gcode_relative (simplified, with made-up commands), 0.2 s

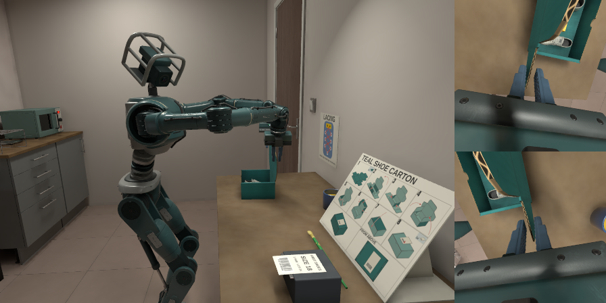R 567 -152 203, 1 26 -97, 99 -10 -2, 15. L 593 124 203, -5 -26 -97, -99 11 2, 15. Base. Camera 296 -1334 507, 5 97 -22, 100 -6 -3

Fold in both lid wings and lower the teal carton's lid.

T1 G91 G1 X-0.2 Y0.0 Z-4.1 A-0.1 B0.0 C0.2 S0.0
T2 G91 G1 X0.1 Y0.2 Z-4.3 A0.0 B0.0 C0.0 S0.0
